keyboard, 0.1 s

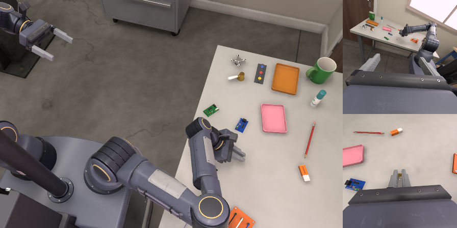R 245 1010 383, 74 64 -19, -24 0 -97, 10. L -403 768 701, 86 32 -39, -31 -27 -91, 110. Camera 1055, -1 87 49, 100 1 0

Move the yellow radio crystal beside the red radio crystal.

R> a22 w4 q1 x2
